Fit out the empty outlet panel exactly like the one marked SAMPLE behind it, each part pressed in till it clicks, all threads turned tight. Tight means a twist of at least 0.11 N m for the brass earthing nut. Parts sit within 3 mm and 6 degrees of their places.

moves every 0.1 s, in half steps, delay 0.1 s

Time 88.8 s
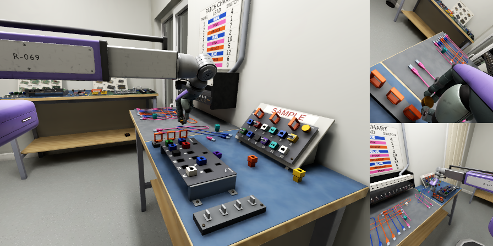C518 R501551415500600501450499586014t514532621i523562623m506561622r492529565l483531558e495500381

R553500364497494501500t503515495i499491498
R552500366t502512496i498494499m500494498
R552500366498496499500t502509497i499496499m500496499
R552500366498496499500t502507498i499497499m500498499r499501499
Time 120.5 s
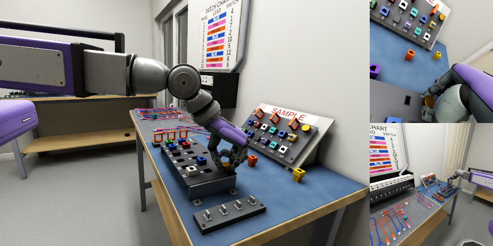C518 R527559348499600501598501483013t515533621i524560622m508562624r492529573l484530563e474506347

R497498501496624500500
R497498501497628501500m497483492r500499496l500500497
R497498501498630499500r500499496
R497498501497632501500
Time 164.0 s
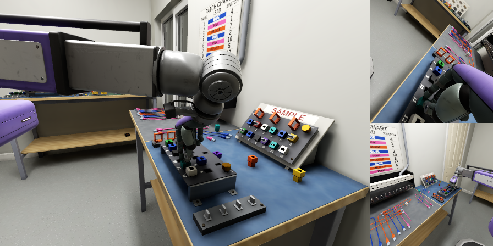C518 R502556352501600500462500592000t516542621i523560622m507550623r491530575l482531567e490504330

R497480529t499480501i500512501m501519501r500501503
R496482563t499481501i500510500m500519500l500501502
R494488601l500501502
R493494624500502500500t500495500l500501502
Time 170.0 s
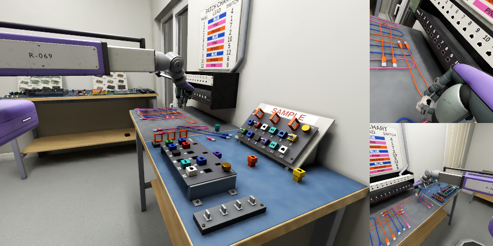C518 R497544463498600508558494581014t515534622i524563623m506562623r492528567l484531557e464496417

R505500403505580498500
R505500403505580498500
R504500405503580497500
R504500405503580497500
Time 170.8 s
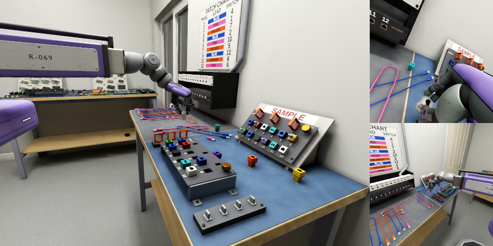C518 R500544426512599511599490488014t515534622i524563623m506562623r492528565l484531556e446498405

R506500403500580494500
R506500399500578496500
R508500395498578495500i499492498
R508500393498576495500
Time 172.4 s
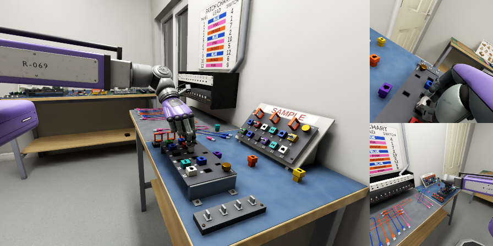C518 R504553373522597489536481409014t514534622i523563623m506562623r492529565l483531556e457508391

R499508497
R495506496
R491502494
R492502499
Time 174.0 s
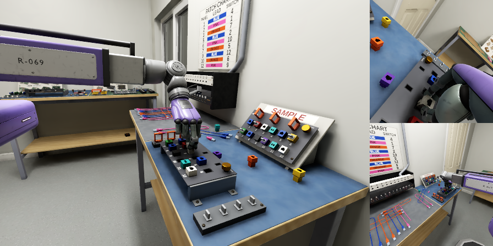C518 R505556373500600497539498408014t514532622i523562623m506561622r492529565l483531556e468504388

R498490499500498494500
R494490500500498485500t501519493i499493498m500491496
R490492498499496476500
R489494500499496471500
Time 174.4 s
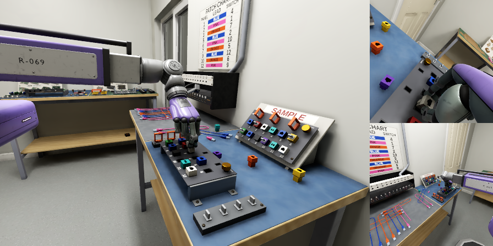C518 R505554373508600497539494408014t514533622i523562623m507562623r492529565l483531556e464504388

R492494499499496476500
R494496500499498487500
hold
hold
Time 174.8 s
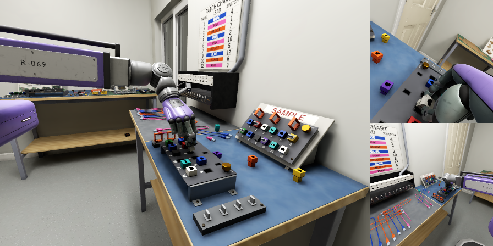C518 R504553373519598496540489409014t514533622i523562622m507562623r492529565l483531556e457506387

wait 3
R501500498
Rt502518494
R499500497
R499500497
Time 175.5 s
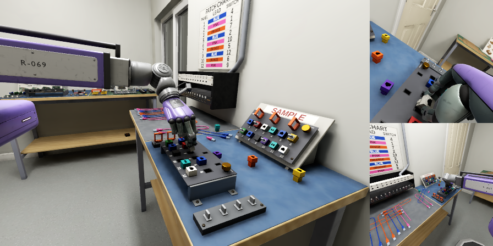C518 R504554373519598496540489409014t514533622i523562622m507562623r492529565l483531556e458506387

hold
hold
R500500500499502504500
R499504502498504506500
R501506503
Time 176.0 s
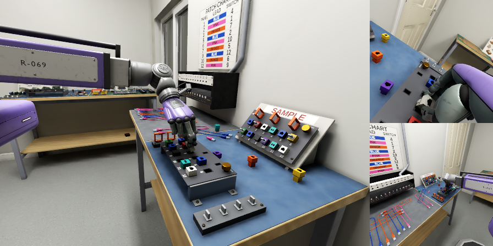C518 R504554373518598496540489409014t514533622i523562622m507562623r492529565l483531556e459506388

R500508500499502502500
R495504496
R491502496
R492500499
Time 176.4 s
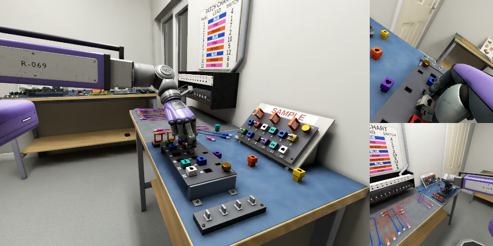C518 R504555373516599495539489408014t514533622i523562622m507562623r492529565l483531556e459507389

R496500505501500503500
R504502501506500513500
R510504497512500524500t503518493i499492498
R514506491515500532500
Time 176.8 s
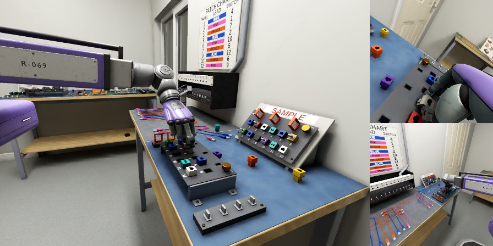C518 R504556374511599497539493408014t514533622i523562623m507562623r492529565l483531556e462506388

R516506491515500532500
R511504494509500521500
R506500496
hold
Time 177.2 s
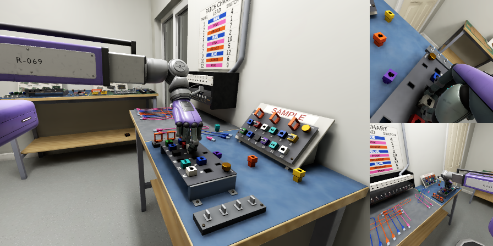C518 R505557373494600505539507408014t515533622i523563623m507562623r492529565l483531556e471503385

R501498498500500500500
hold
R499504497t501509497i500496499m499495498r500500499
R499512497t500499500i500499500m500499500r499500500l499500500
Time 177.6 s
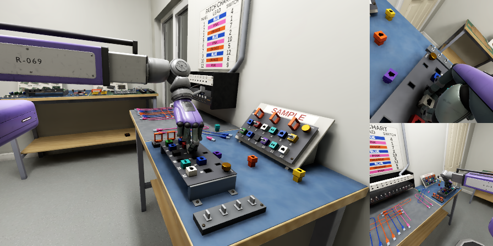C518 R505557373493600504539507408014t515533622i523563623m507562623r492529565l483531556e471504385

R499514497i500501500m500501500r499500500l499500500
Rr500500499l501500500
Rt500500499i500502500m500502500r501500500l501500500
hold
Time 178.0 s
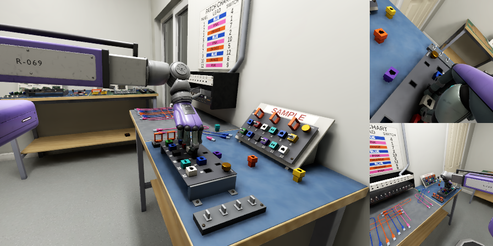C518 R505559373494600504539507408018t515531622i523564623m507564623r492529565l483531556e471505385

R501490498497500497500t500496500i500504500m500504500
R498472499494502489500i500503500
R498466499493504486500t500496500i500501500
Rr499500503l500500505
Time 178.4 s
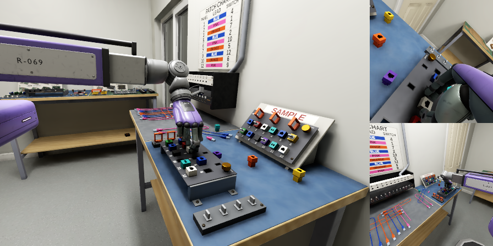C518 R506555373499600501538502408025t515527622i523567623m507567623r493529565l483531556e469503386

R498494499t500499500r499499505
Rt500501500i500501500m499500500r499502509l499501510
Rl499500506
Rt501502500i500499500m499498500r499503507l499502509
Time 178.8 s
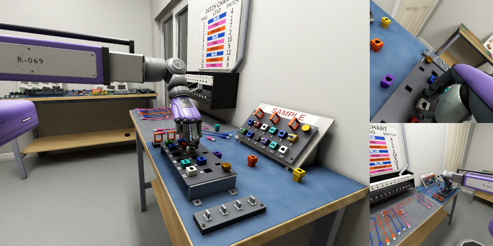C518 R506555373500600501538501407025t515527622i523567623m506567623r492530574l482531564e468503387

R500500500t500505500i500496500m500495500
R500502500t500505500r500501503l500501505
R498502499t500505500i500496500m500495500
Rt500505500i500496500m500495500
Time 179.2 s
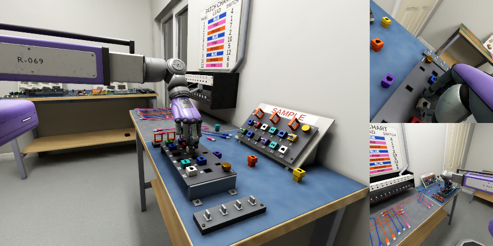C518 R506555373500600501538501407016t515532622i523563623m506562623r491532578l482532570e469503387

R498500499t500504500i500496499m500495500
Rt500504500i500496499m500495500
R499502497t500504500m500495500
R499502497t500504500i501500500m500495500
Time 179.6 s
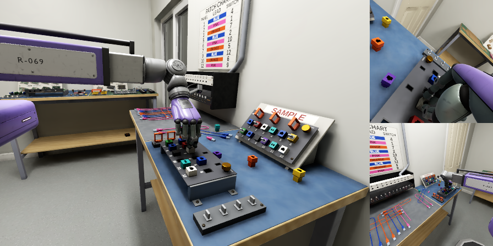C518 R505555373500600501538501407006t515537622i523559622m506556623r491532579l482532570e468503387

R499508497t500504500i500501500m500495500
R500516500t500505500
R500522500500500500500t500500499
R500526500t500500499m500499500
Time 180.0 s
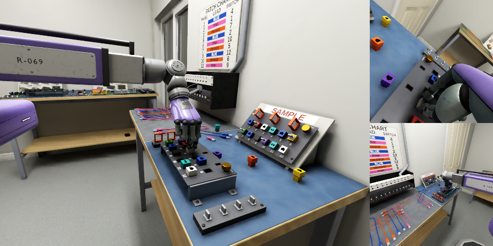C518 R505556373500600500538500407002t515539623i523560622m506552623r491532579l482532570e469504387

Rt501509496i500501500m500496498r500499498l501500499
Rr500499497l501500498
Rr500499496l501500498
R501524498500500500500t501509498l501500498
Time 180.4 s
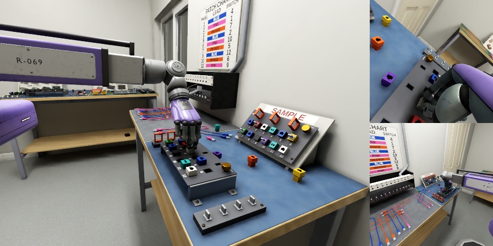C518 R505556373500600500538500407000t515540621i523560622m506550621r491531577l482532568e469504388

R501522496
R501512496t501506499i500502501m500501501
R501494496t500496500i500506501m501510502r500500501l500500502
R501476496t500485501i500511501m500516501r500500502
R500462496t500481501i500511500m500518501
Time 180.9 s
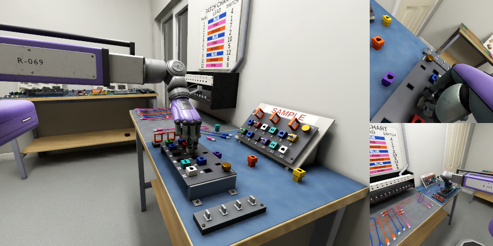C518 R506555373500600500538500407011t515536621i524566623m507558623r492531577l482532568e469503387

R499464497i500508500m499516500l500501502
Rl500501502
R501494498
hold
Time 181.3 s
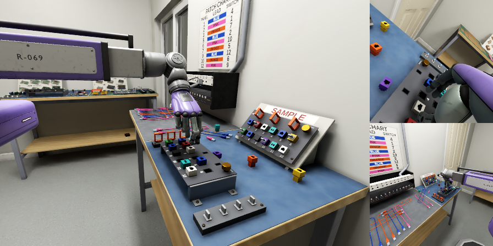C518 R506550373500600500538500407037t515521622i524574623m506574623r492531578l482532570e468499387

hold
R498498499
B501506500
B502518500
B503531500
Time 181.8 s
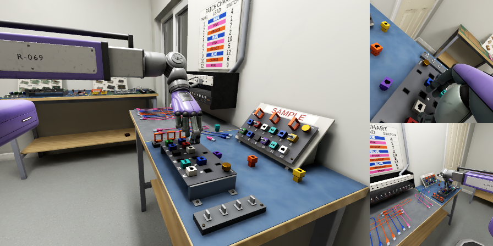C518 R505550375500600501538501407038t515521622i524574623m506574623r492531578l482532570e468499390

B503542500
B504552500
B505560500
B506565500
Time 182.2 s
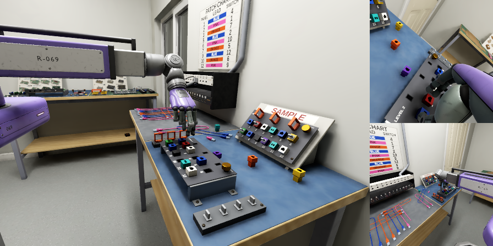C518 R502550396500600500538500407038t515521622i524574623m506574623r492531578l482532570e465499411

B506567500
B506565500
B505561500
B505555500
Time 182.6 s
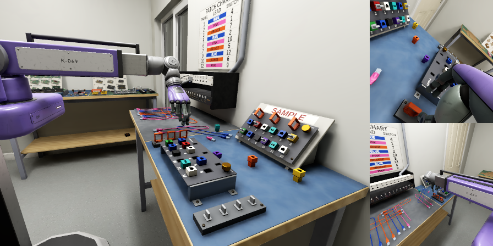C518 R498550424500600500538500407038t515521622i524574623m506574623r492531578l482532570e461499437

B504547500
B503537500
B502525500
hold
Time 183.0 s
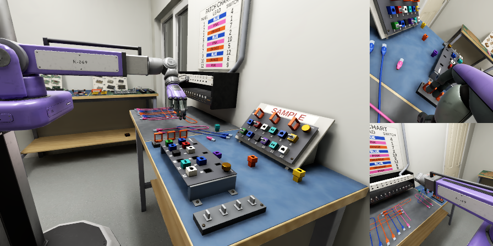C518 R495550439500600500538500407038t515521622i524574623m506574623r492531578l482532570e458499453

hold
hold
hold
hold
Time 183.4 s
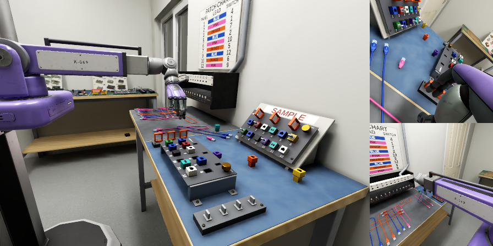C518 R495550439500600500538500407038t515521622i524574623m506574623r492531578l482532570e458499454

hold
hold
R511498500500484500500t500501500i500499500m500499500
R527498502500466500500
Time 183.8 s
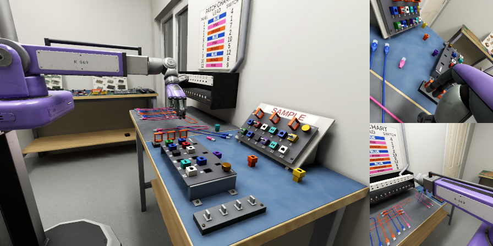C518 R496550440500600500540500408038t515521622i524574623m506574623r492531578l482532570e458499454

R543498505500442500500
R553498508500426500500
R555498509501414498500
R555498507501410498500
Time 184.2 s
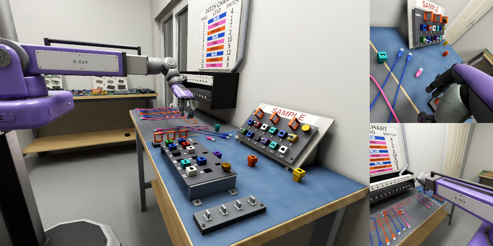C518 R505550441499600500576501435036t515522622i524573623m506573623r492531578l482532570e459499448

R551500507501410496500
R551502507501410496500
R548504509503410499500
R548504509503410499500
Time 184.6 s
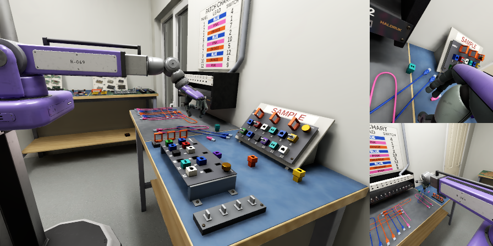C518 R515551443499600499600501490036t515522622i524573623m506573623r492531578l482532570e463500436

R546506508503410499500
R546508510501410496500
R545510512503410497500
R544512513503410499500
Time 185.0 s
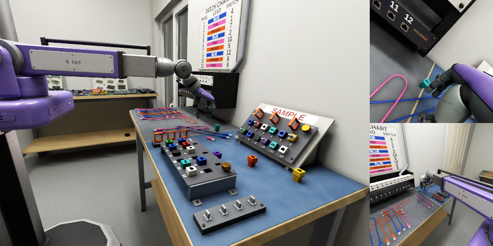C518 R524553446500600499588501548036t515522622i524573623m506573623r492531578l482532570e477501426

R546514514503410499500
R545518516503410499500
R545520516502410501500
R547520517502410501500
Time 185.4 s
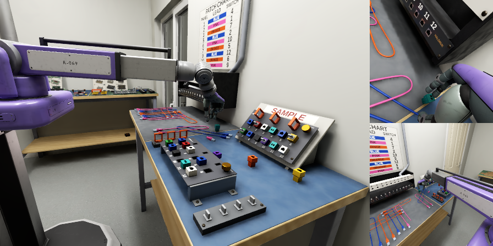C518 R533557449500600499545501589036t515522622i524573623m506573623r492531578l482532570e498505421

R546520519502416501500
R545520518502422501500
R535516514502440501500
R526510510502458501500
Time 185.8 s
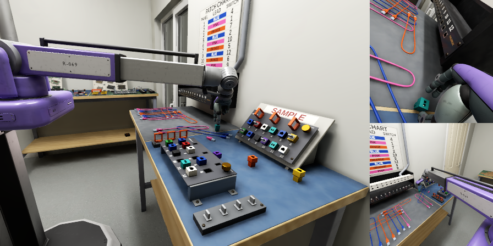C518 R542561452500600500496500600036t515522622i524573623m506573623r492531578l482532570e521509423

R513504505500478500500
R504500501500492500500
hold
hold
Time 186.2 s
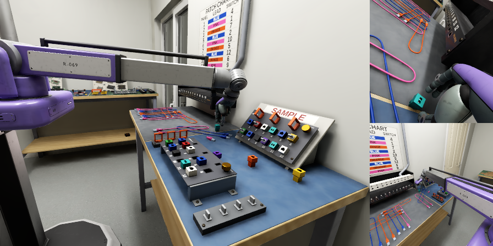C518 R543562453500600500486500599036t515522622i524573623m506573623r492531578l482532570e526509424

hold
hold
R499496502
hold
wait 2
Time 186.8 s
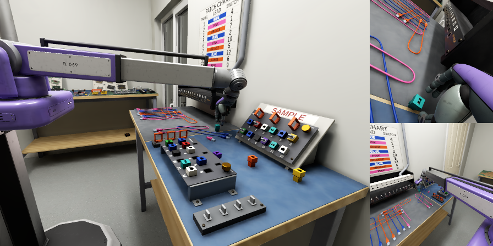C518 R543561454500600500486500599036t515522622i524573623m506573623r492531578l482532570e526509424

R490508498t500502500i500495500m500499500
R484516498t500505500i500492500m500496500
R480518496t500505500i500491500
R484514496t500505500i500491499m500496500
R489508496t500505500i500493499m500496500
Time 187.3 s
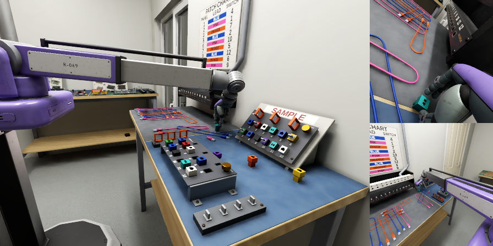C518 R541564453500600500486500599026t515526622i524565623m506570623r492531578l482532570e523512424

Rt500505500i500494499m500496500
Rt500505500i500495499m500496500
R498498499t500500499i500501500m500496500
Rt500499499i500501500m500496500
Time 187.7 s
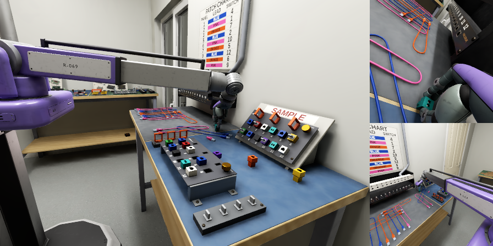C518 R540565453500600500486500599018t515529623i524560622m506565623r492531578l482532570e522512424

R502496501m500496500
R516478502i500501500m500495500
R528458500500504500500i500503500m500495500
R520442489502516501500t500504499i500502500m500499499
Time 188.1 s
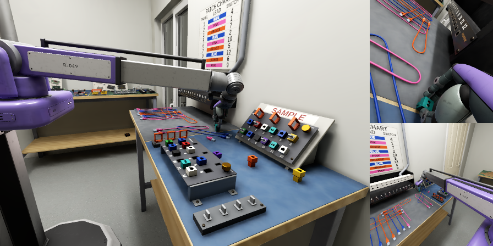C518 R542563453500600500487500599018t515528622i524561622m506560623r492531578l482532570e525510424

R499436471501532503500t501511497i499497499m500498498r500500498l501500499
R479432451503552503500t501518495i499493499m500494497r500499496l501499496
R470430434505568504500t501517494i499492498m500491496l502499496
R466444419507576503500t501515495i499492498m499490496r500499496l502499496
